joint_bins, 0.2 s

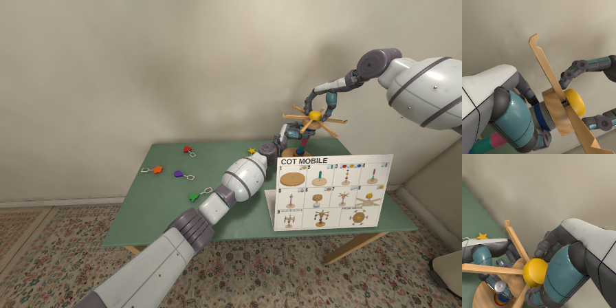R joints 103 61 -63 85 82 -65 -2, 847 -418 298, 0 0 -100, 91 41 0, 63, tips 21 17 153, 34 98 154, 9 102 154. L joints 71 -8 -48 61 124 -7 -4, 845 -406 214, 1 -99 14, -100 -1 0, 30, tips 21 -24 153, 22 -93 155, 9 -56 78. Torso joints 408. Base. Head -2 43. Camera 228 -4 644, 73 -3 -69, -4 -100 0

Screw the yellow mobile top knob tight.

127 118 137 104 164 109 50 132 128 129 129 128 128 128 128 127 128 128 128 128 128 128 128 128 31 128 128 128 128 128 128 128 128 128 128 128 128 128 128 128
